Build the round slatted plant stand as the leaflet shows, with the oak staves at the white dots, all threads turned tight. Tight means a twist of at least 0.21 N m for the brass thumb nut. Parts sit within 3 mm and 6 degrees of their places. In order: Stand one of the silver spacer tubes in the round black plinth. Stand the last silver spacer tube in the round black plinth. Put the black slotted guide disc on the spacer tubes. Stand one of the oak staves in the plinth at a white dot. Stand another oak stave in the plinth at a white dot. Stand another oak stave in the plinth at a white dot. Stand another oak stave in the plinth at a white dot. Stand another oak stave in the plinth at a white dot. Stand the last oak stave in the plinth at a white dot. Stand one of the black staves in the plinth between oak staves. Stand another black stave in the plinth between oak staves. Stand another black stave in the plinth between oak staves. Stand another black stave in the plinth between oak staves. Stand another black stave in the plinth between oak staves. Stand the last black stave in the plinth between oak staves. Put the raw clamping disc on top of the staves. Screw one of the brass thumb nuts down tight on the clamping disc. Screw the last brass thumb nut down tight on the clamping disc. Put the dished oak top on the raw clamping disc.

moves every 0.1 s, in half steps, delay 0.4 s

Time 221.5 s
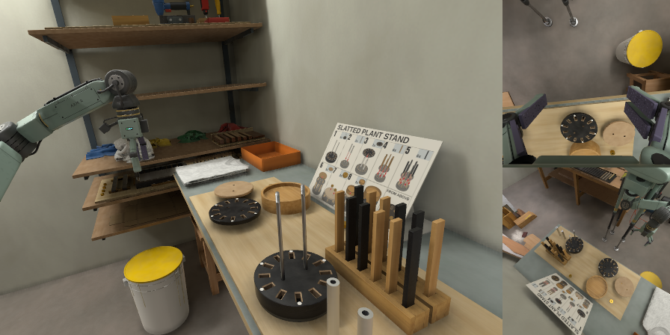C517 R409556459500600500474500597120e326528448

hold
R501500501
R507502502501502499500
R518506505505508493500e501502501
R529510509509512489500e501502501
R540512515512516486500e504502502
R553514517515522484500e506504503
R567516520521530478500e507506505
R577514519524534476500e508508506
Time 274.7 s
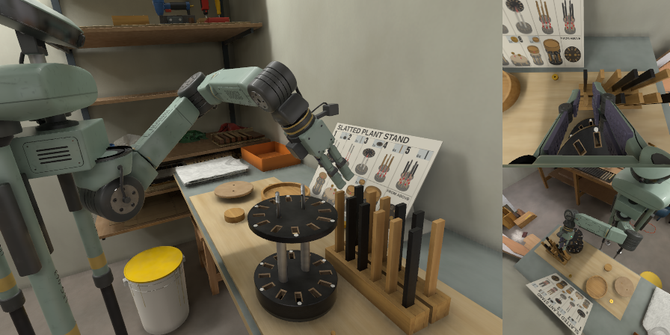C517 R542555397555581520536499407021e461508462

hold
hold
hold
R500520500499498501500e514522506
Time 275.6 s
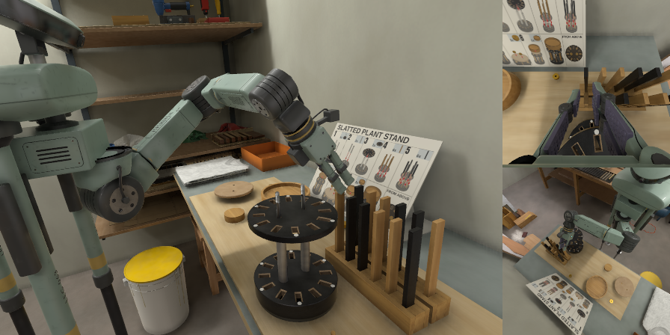C517 R542559397554581522537500407021e464511462

hold
R500500500500500500479
hold
R500500500
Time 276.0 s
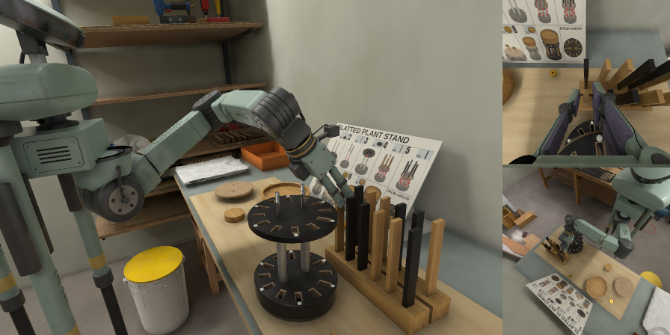C517 R542565397554581522537500407021e470521465

hold
hold
hold
hold
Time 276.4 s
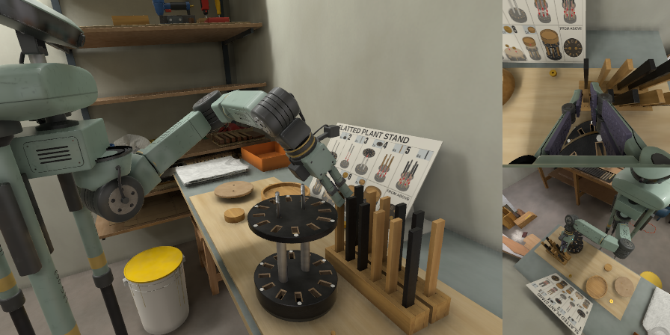C517 R542565397554581522537500407010e470521465

hold
hold
hold
R500478500e507508496
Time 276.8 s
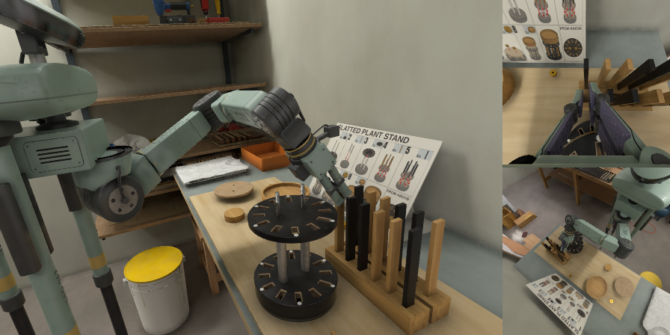C517 R542565397554581522537500407008e470521465

R500452500e510512496
R500422500e505494490
R500402500501504499500e494472487
R500388500501518499500e483468496
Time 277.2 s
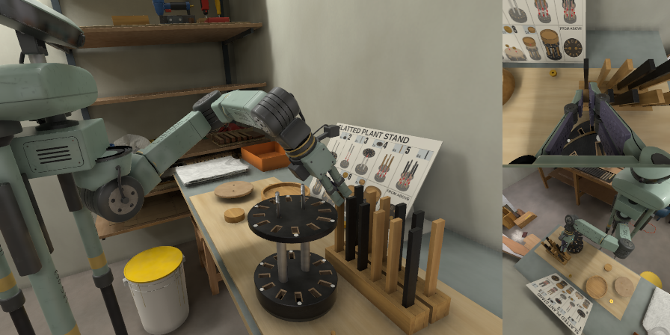C517 R542565397554581522537500407008e470521465

R499390501500532500500e478480509
R487400504500538500500e475488517
R471408507501538499500e473494521
R453414510501536499500
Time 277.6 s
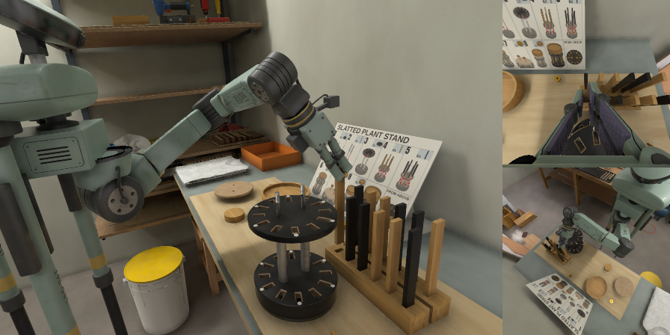C517 R542548396555581520535500406008e470520463

R438412513500536500500
R426414511500538500500
R419422503500542500500e464492522
R410446487501546501500
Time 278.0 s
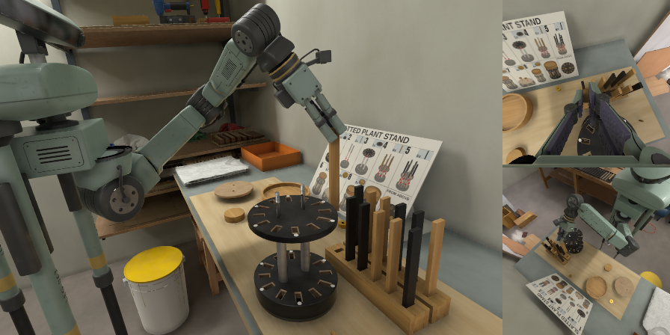C517 R538527398559581506509500400008e465516466

R402470470500548503500
R406500456500544503500
R416522449500538503500
R436528453501530501500
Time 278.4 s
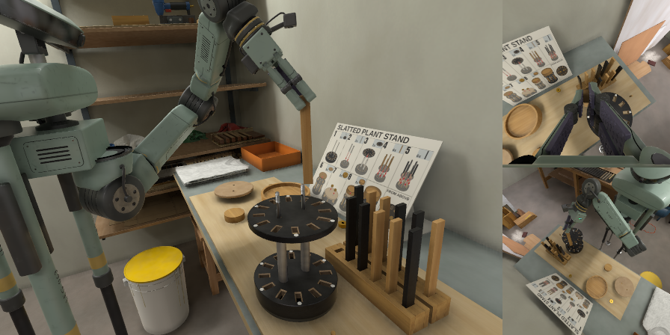C517 R522510399558580489480500402008e458515471

R456522467499520501500
R478514482499510501500
hold
hold
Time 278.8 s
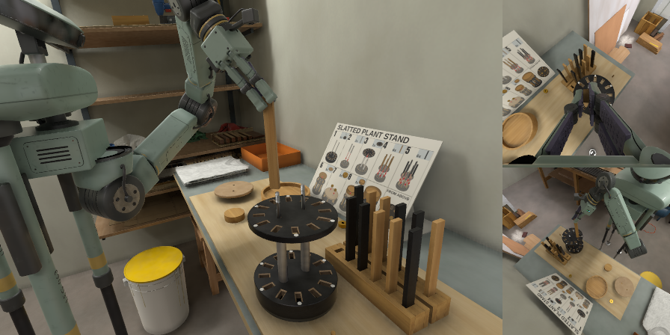C517 R504510390552581472452501412008e457519474

hold
hold
hold
hold
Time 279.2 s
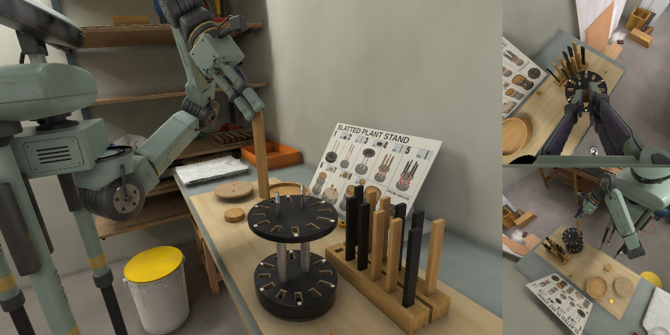C517 R500512387550581469446500416008e458521474

R497512503500500503500e506512503
R494522505
R494526505
R497522503
R500522500
R500526500
R500536500
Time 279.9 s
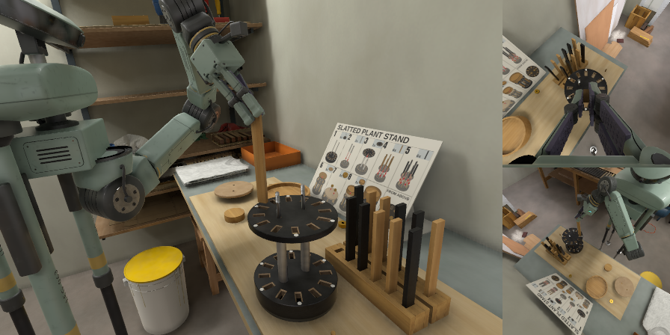C517 R499515387549581468446499416008e459523475

R500548500499502501500
R500560500
R500568500500500500500e502548517
R500574500
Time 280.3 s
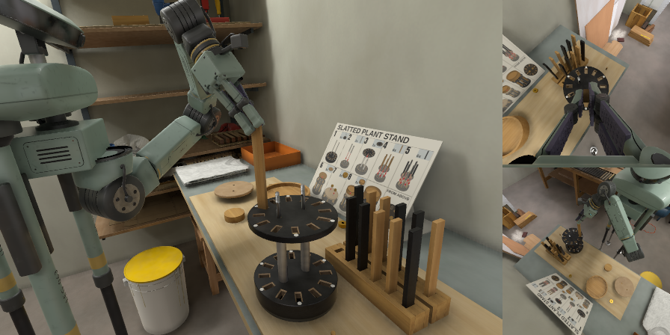C517 R499520388549581469446500416008e458526477

R499572501
R499574501
R500570500
R500566500
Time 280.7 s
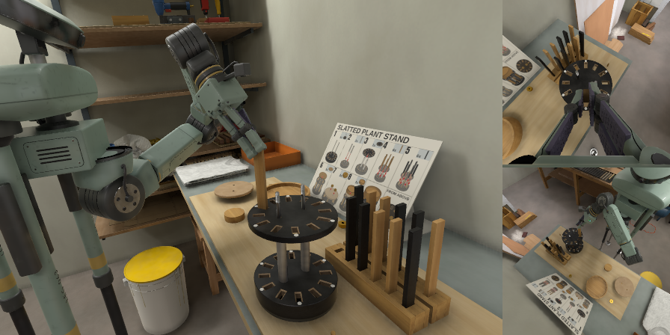C517 R499533387549581468446499416008e458534480

R499558501
R499548501e498538507
R500534500500500500510
R500520500500500500509
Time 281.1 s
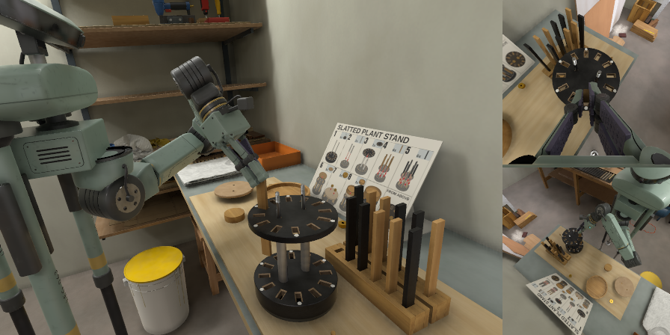C517 R499548387549581468446499416008e457544484

hold
hold
hold
hold
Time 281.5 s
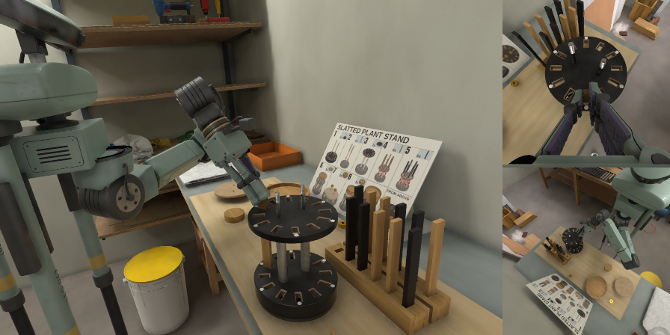C517 R499558388549581468446499416012e456551485

hold
hold
hold
R500478500
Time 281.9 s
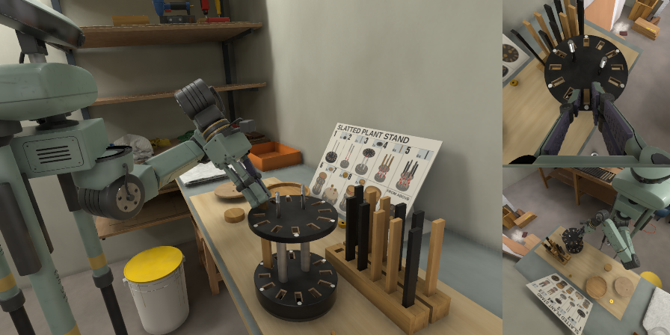C517 R499558388549581468446499416017e456552486

R501456499500500500504
R511448498500496503500
R526452498501490504500
R554456497504478507500
R578456497505466509500
R595462495505460512500
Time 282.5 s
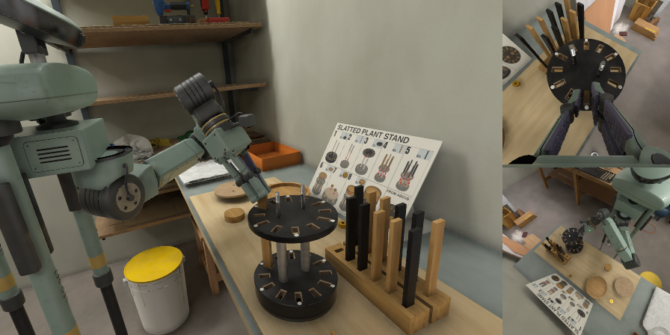C517 R499554388549581468446499416018e457549485

R602470497505458512500e541430438
R595480498504462510500
R580490495503468506500
R560496497501476504500
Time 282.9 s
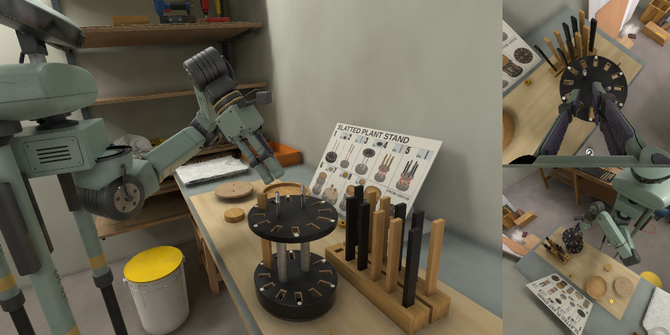C517 R509544387548584477459499409021e461535479

R547500498501480504500
R558508499500476506500
R575516497500470508500
R589532494501464510500
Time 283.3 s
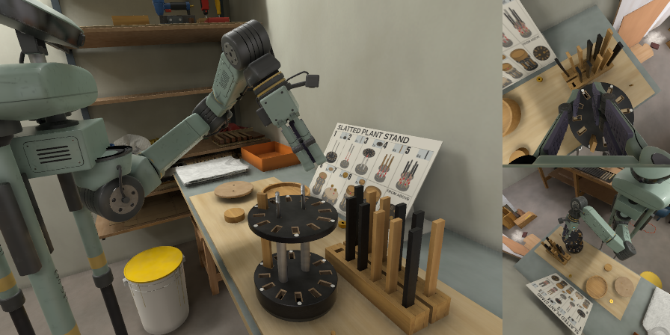C517 R528539386545589492484499401021e469523467

R595546495499458511500e552506429
R591558496499458511500e553520430
R581564497498460510500
R557556497498472507500
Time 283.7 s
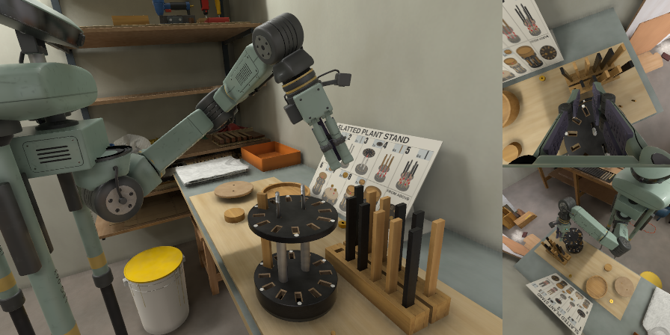C517 R541541386541591500502499400021e474519458

R531544499500484503500
R513524499500494500500
R503510500
hold
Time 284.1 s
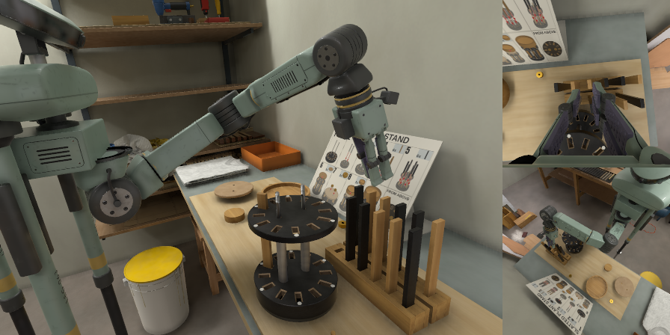C517 R559551385531595510531500405021e485522444

hold
hold
hold
hold
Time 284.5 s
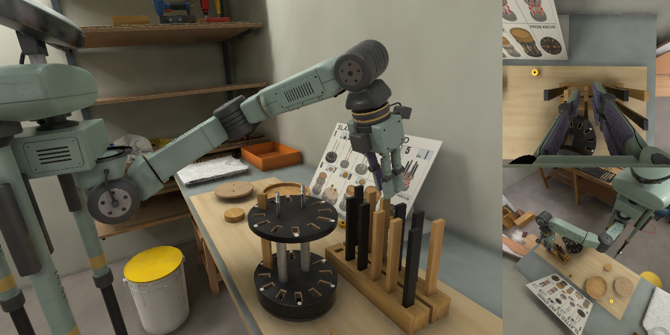C517 R563557385528595512538500407021e487524441

R501518499
R501536499
R500544500
R500540500
R499524499
hold
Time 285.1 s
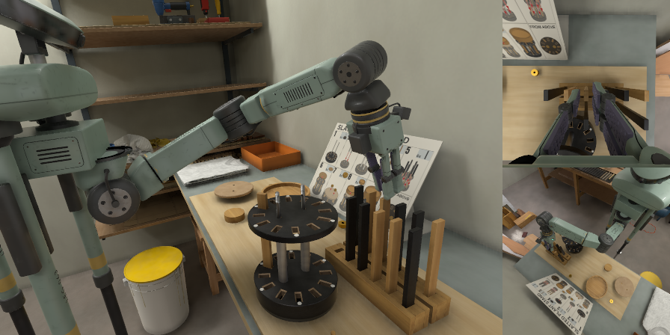C517 R563558384529595512538500407021e487525442

hold
R500498500500500500479
hold
hold
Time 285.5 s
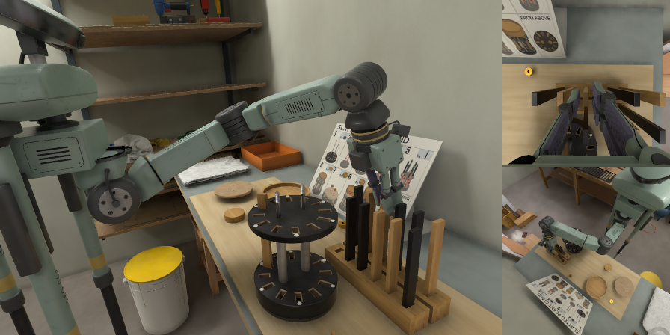C517 R563566384529595512538500407021e488528443

hold
hold
hold
hold
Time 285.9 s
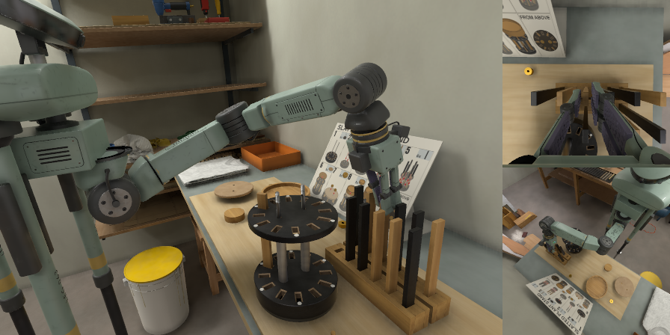C517 R563566384529595512538500407014e488528443

hold
hold
hold
R500478500
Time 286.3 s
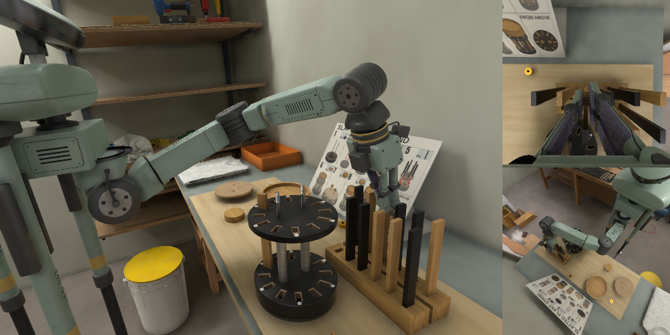C517 R563566384529595512538500407008e488528443

R500454500
R500426500
R500406500500504500500
R501392501500518500500
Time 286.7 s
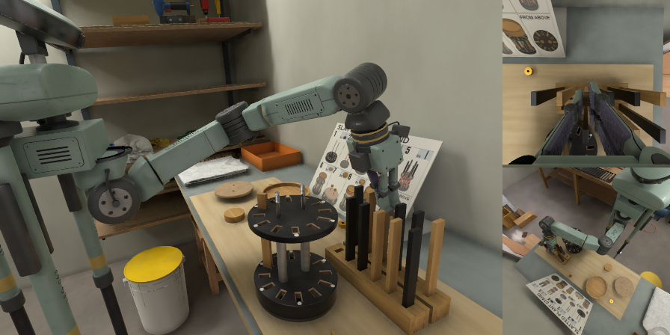C517 R563566384529595512538500407008e488528443

R501388501500534500500
R501388501500546500500
R497392500500556500500
R493398495500564497500
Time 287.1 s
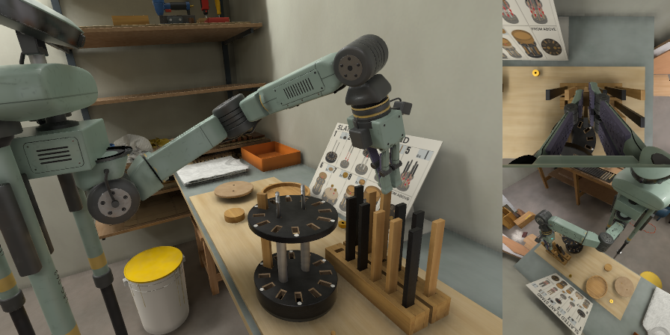C517 R563552384529595511537500407008e487522440

R488402492500570497500
R472420487500570500500
R457440479500570500500
R439456472501572499500
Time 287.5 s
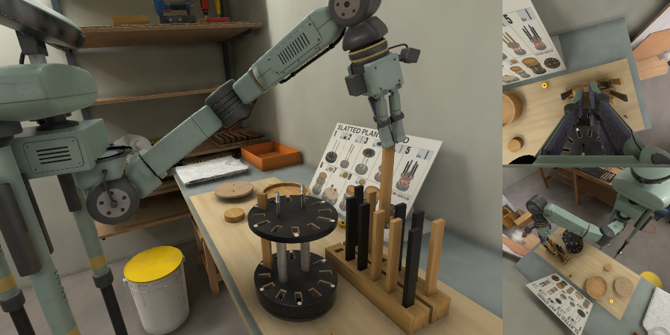C517 R563529385530595502507500400008e484514435

R425474468500570500500
R411490462501570501500e501516528
R403500458500570503500
R397508455500572503500
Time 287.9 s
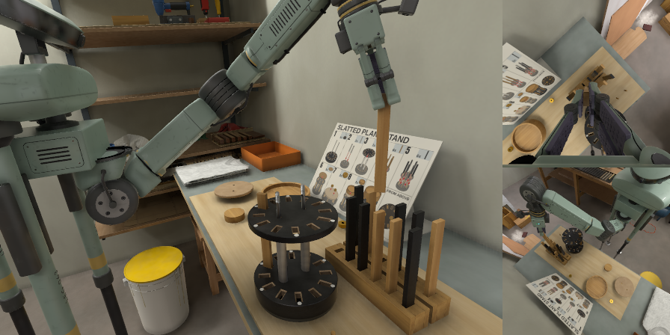C517 R558512382528595486457500410008e481508431

R400512458500570503500
R400518458500570503500
R410520463500564503500
R426520469500552503500
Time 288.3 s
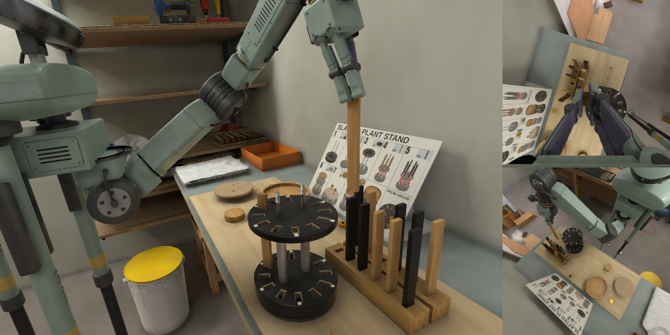C517 R540508374519595475418501442008e481510437

R451516479500536503500e509512498
R475508487500518503500
R492504497
R500500500500500500500
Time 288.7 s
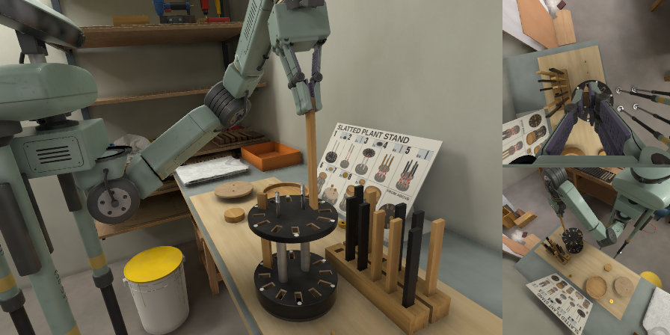C517 R520511366505595469401501488008e483516440

R501500501500500500500
R500500500
hold
hold
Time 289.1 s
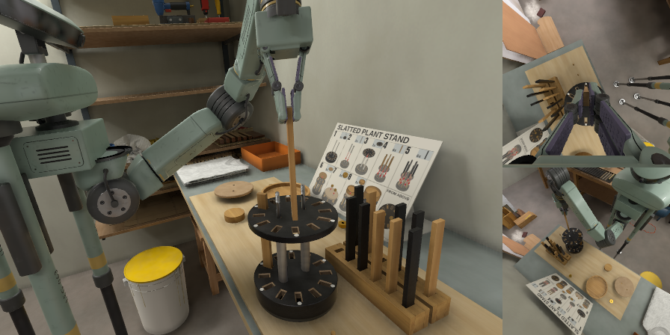C517 R513513363499595469400500504008e484517440

hold
R500512494
R500524492501500501500
R500526494
R500522497e495504515
R500520500e489498521
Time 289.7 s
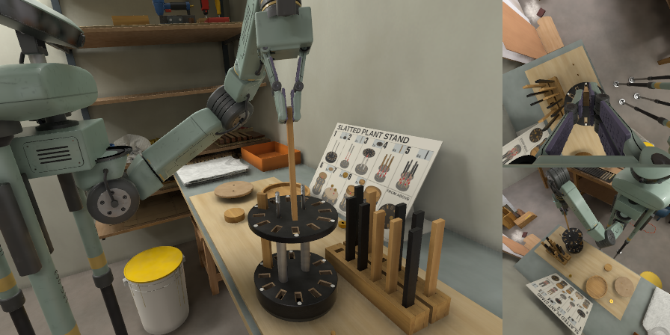C517 R513513363499595469400500504008e484518440

R499526501e489500521
R500536500e496512520
R500550500
R500560500
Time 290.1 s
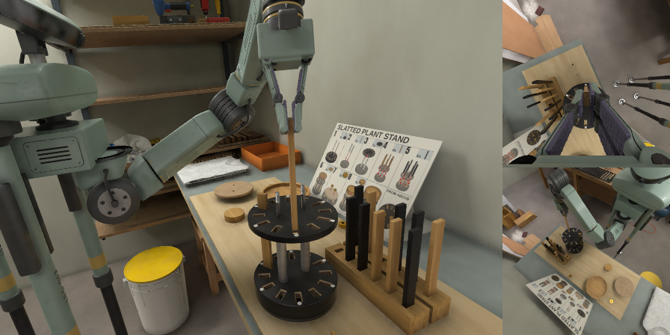C517 R513518362498595470400499504008e484519442

R500570500
R500574500
R500574500e496528528
R500574500e487518533
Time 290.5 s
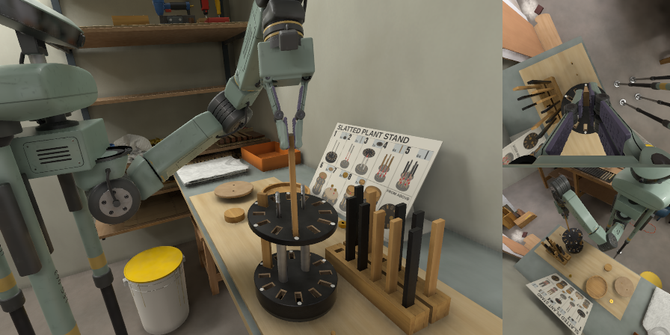C517 R513525362498595469400500504008e484522446

R500572500e490520528
R500566500
R500558500
R500546500
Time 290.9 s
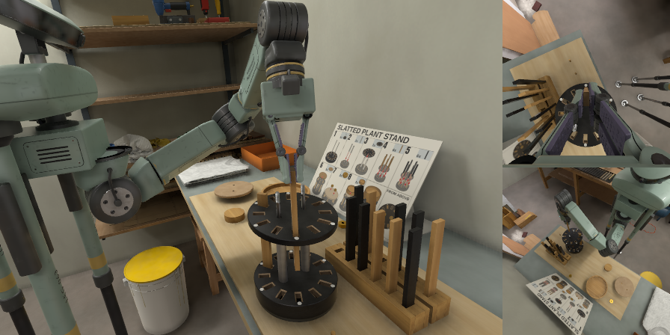C517 R513540362498595470400499504008e484529451

R500536500500500500510
R500520500500500500509
R500508500
hold
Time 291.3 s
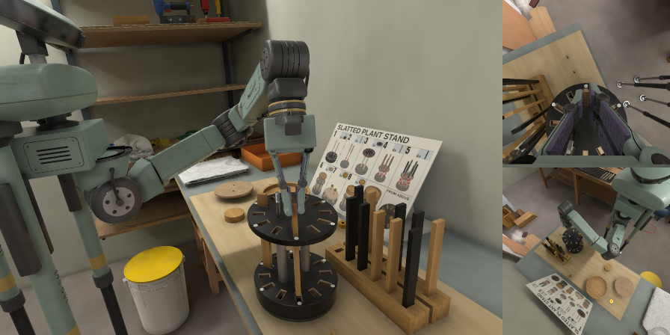C517 R513554362498595470400499504008e483534456

hold
hold
R500480500
R501458501500500500491
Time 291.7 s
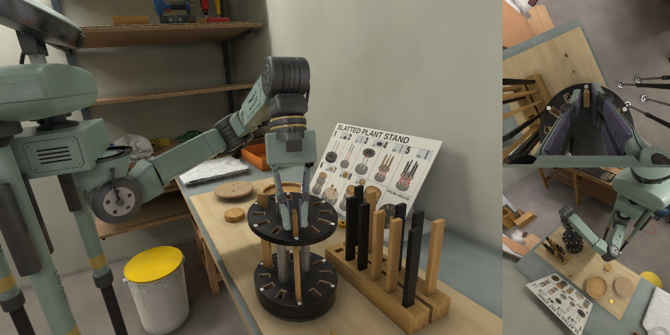C517 R513559362498595469400499504017e483537457

R500446506503500500500
R498446515507500499500
R496444534516500499500
R495448554521500500500
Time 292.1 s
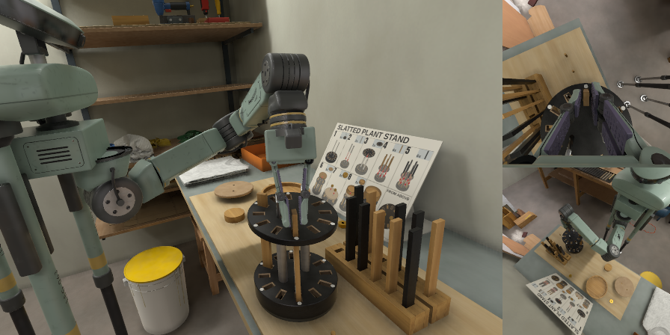C517 R513556362498595469400499504017e483536457

R491466570526500498500
R489490580526500498500
R491510573524500500500
R493520558521500500500
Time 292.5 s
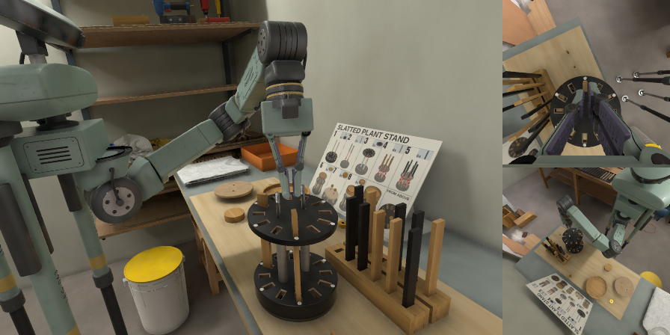C517 R512545367498597477400499504006e482528455

R495528539516500499500
R496532528510500499500e482494519
R499546517506500500500e478490520
R498556507
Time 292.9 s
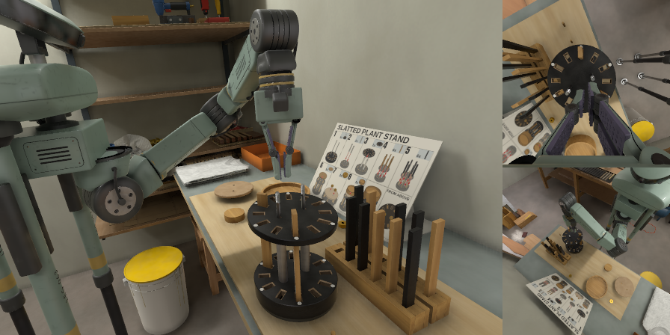C517 R510543382499600493400500504006e476523458

R499556501
R500546500500500500500
R500524500
hold
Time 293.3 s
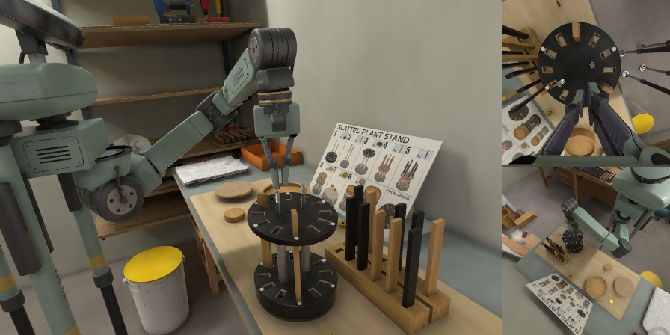C517 R510551387500600500400500504006e472522462

R500500500
hold
hold
R500504500
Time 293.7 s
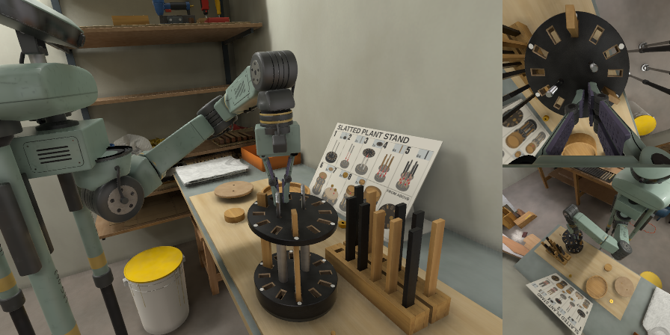C517 R510559387500600500400500504006e472525464

R500508500
R500510500
R500510500
R500508500
R500506500
R500504500
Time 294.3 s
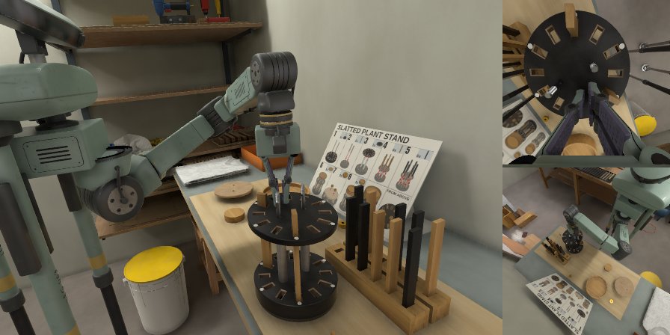C517 R510560387500600500400500504006e472526465

hold
hold
hold
R500478500
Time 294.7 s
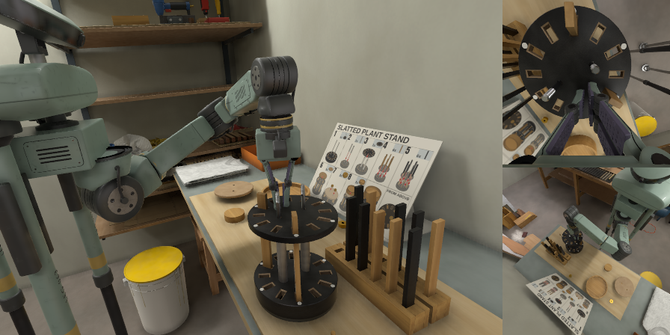C517 R510561387500600500400500504006e472526465

R500454500
R501434499
R503430500501496499515
R511450506500486494500
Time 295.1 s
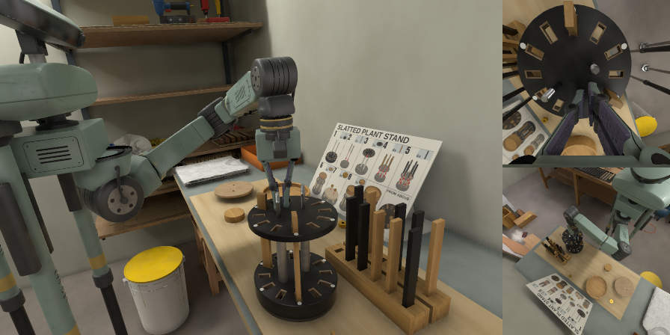C517 R510561387500600500400500504006e472526465

R522478512498474489500
R537498520498458483500
R544506525498446477500
R548508526498440474500
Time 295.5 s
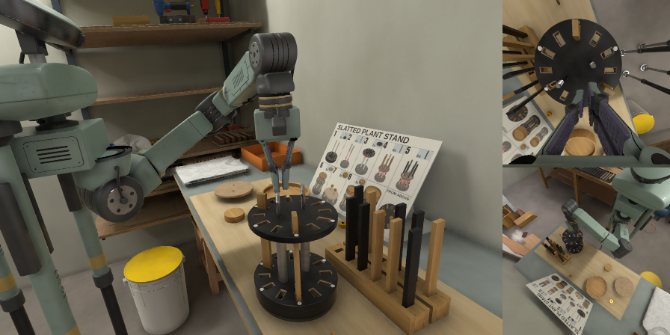C517 R510550387500600500400500503007e472521462

R551508529497436473500e482496513
R554508530497436473500e495508510
R555510525494436473500e500508506
R553508520493438471500e511518503
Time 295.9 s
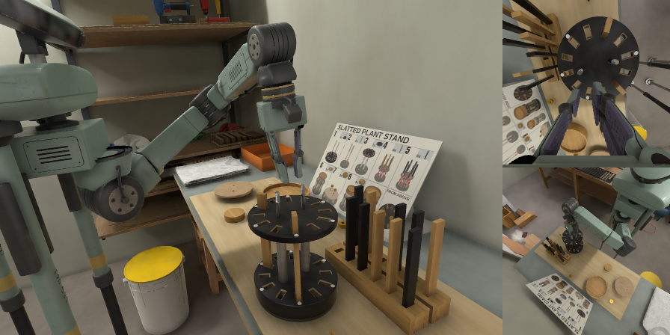C517 R517547390511599501404511476021e467517464

R555508513489438470500e511516501
R558510504485440468500e509506498
R557510497480440466500e516514494
R556508490478442464500e527528491
